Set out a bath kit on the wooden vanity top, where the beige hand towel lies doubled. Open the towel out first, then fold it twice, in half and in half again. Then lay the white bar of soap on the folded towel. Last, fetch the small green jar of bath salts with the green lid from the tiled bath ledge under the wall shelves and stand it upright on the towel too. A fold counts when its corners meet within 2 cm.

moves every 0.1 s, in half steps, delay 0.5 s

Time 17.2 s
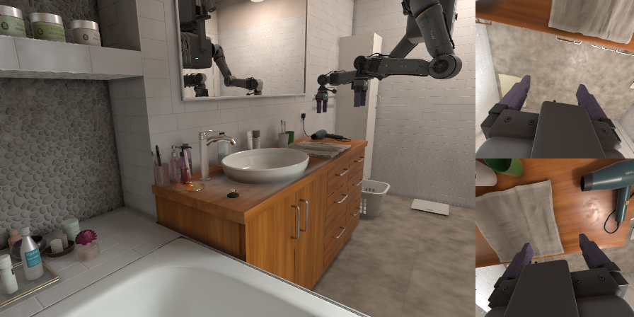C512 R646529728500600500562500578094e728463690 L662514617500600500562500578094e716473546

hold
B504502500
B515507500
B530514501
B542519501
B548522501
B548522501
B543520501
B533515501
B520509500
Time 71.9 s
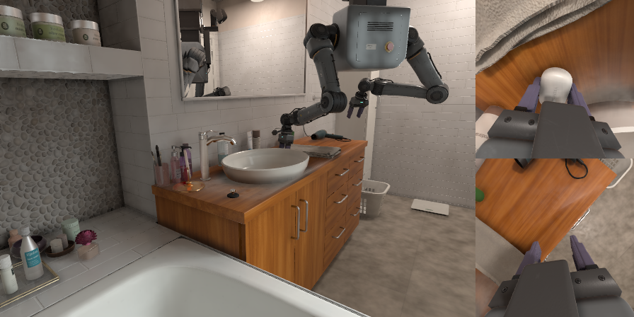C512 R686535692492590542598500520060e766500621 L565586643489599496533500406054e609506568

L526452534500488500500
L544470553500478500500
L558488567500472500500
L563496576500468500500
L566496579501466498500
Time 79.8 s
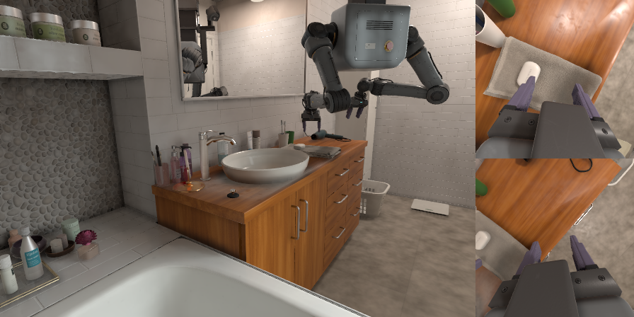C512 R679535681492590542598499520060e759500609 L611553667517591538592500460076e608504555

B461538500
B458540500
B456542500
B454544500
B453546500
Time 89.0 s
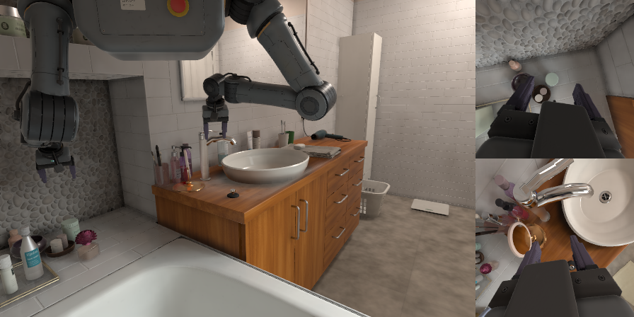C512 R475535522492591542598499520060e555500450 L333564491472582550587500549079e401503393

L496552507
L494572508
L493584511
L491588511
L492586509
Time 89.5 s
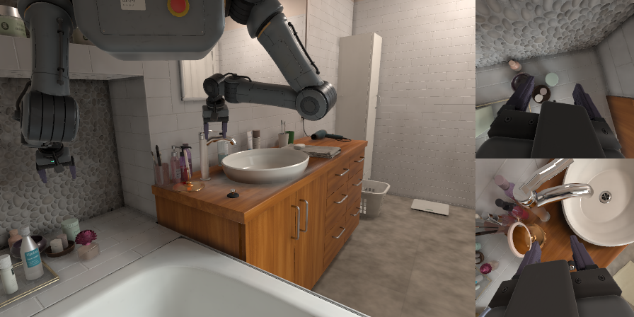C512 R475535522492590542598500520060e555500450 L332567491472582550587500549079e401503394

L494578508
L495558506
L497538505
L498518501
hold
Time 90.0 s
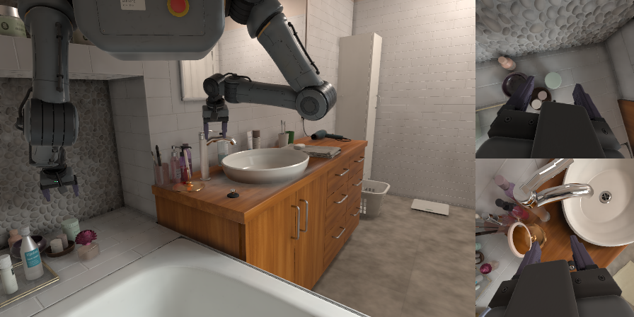C512 R475535522492590542598500520060e555500450 L330587494472582550587500549079e396508401

hold
L500500500
L500504500
L499516504
L498532507
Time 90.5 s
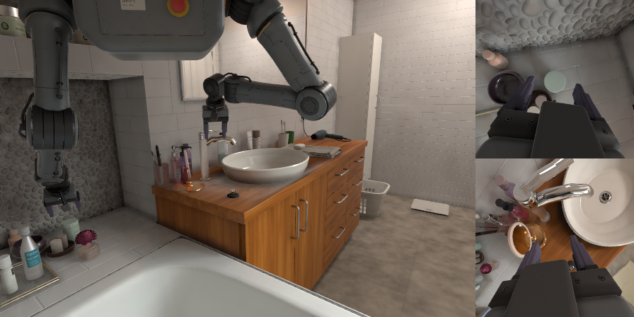C512 R475535522492590542598500520060e555500450 L329599495472582550587500549079e393510405

L497550511
L498562513
L498562513
L495556512
L494548508
L496544507
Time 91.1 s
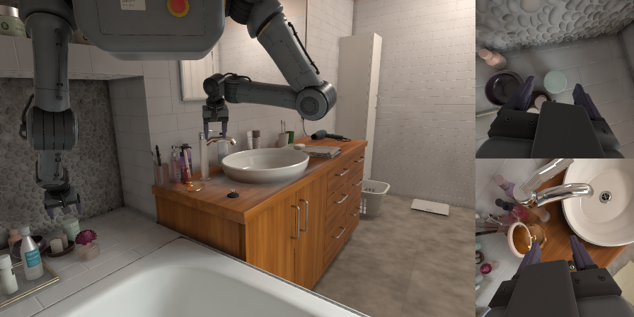C512 R475535522492591542598500520060e555500450 L329604496472582550587500549079e390511409

L496542507
L496540507
L496532507
L497524505
L499512502
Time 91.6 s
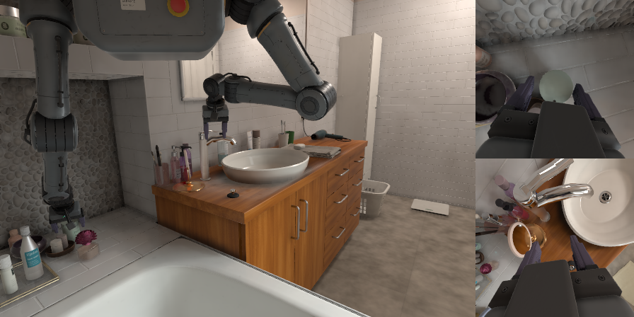C512 R475535522492590542598500520060e555500450 L328621499472582550587500549079e384514420

hold
L500504500
hold
hold
hold
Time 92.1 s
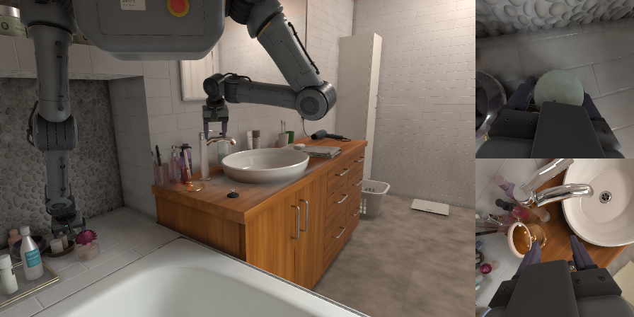C512 R475535522492590542598500520060e555500450 L327628501471582550587500549079e379514427

hold
L501496502
L502492501500500500460
L502494501500500500460
L502500499500500500460
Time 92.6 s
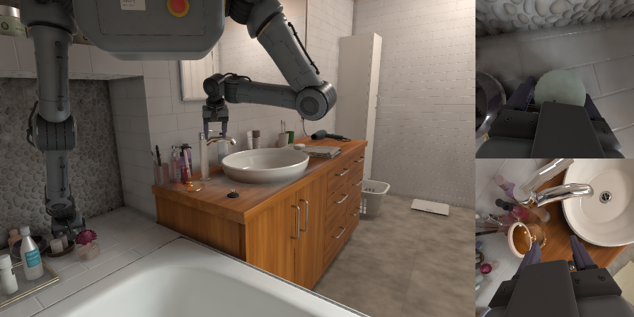C512 R475535522492590542598500520060e555500450 L327629501472582550587500549079e379514428

hold
hold
L500500500500500500460
L500500500500500500490
L500500500500500500490
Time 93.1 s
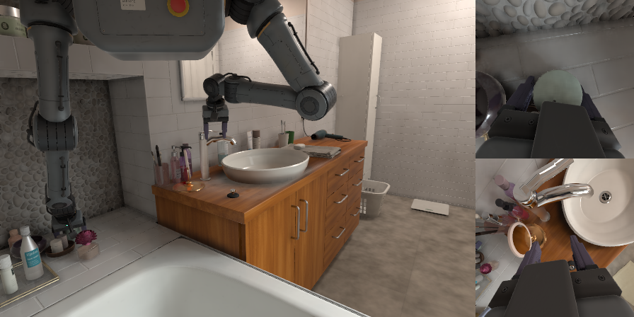C512 R475535522492591542598500520060e555500450 L327628501472582550587500549075e380514427

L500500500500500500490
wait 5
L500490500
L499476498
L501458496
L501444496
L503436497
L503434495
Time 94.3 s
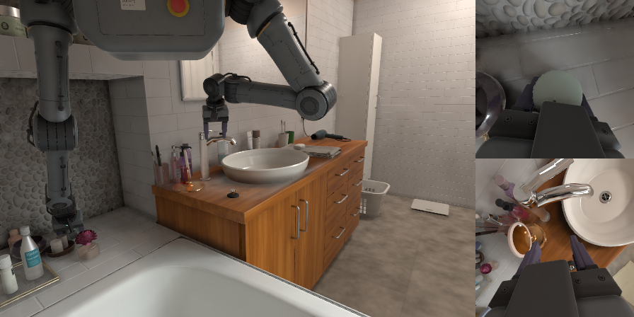C512 R475535522492590542598500520060e555500450 L327627501472582550587500549061e380514426

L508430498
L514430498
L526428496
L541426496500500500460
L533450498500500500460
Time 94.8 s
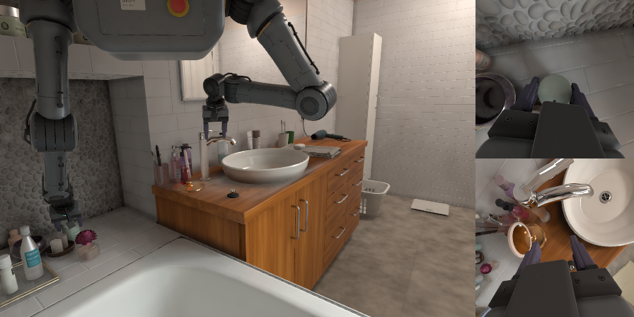C512 R475535522492591542598500520060e555500450 L328613500472582550587500549063e387513414

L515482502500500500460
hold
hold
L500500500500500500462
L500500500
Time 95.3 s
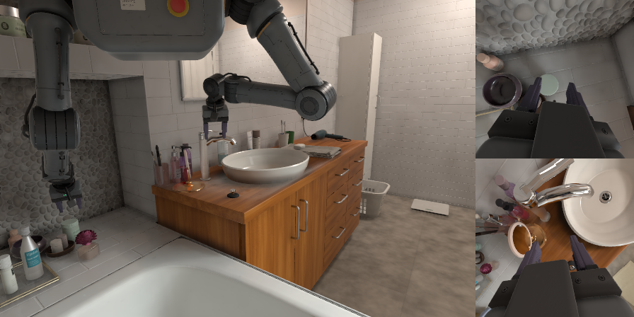C512 R475535522492591542598499520060e555500450 L335593499472582550587500549051e396509404

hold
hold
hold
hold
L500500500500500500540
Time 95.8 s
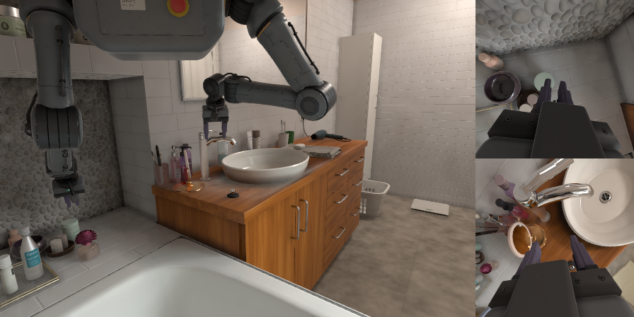C512 R475535522492590542598500520060e555500450 L335593499472582550587500549011e397509404

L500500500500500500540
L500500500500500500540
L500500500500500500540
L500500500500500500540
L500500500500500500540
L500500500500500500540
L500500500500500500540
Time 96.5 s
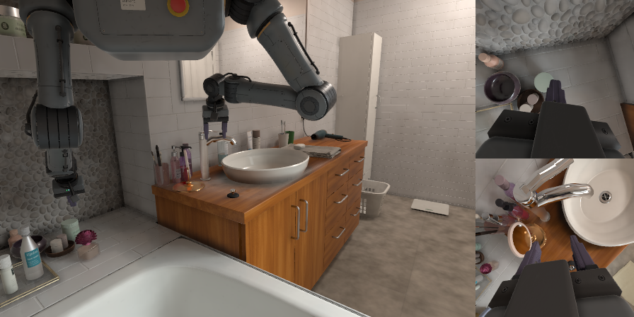C512 R475535522492590542598500520060e555500450 L335593499472582550587500549000e397509404

L500500500500500500531
hold
hold
hold
L500506500
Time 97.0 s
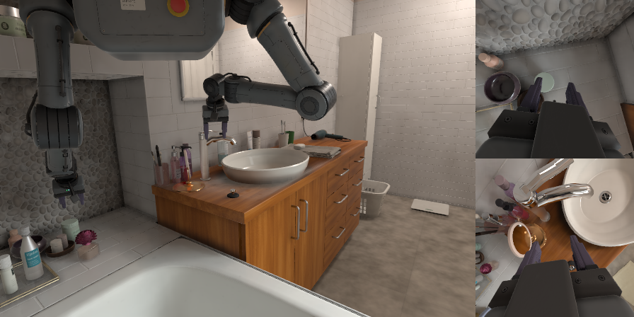C512 R475535522492590542598500520060e555500450 L335593499472582550587500549064e397509404

L496518499
L489534497
L484550494
L482560495
L482566495
L482564497
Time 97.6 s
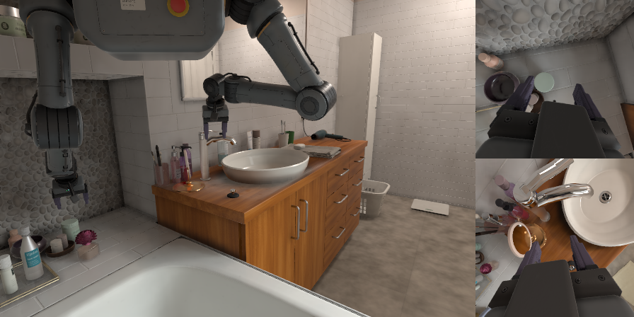C512 R475535522492591542598500520060e555500450 L335595499472582550587500549080e396509405

L485556498
L488548502
L493544506
L496540507
L496538507
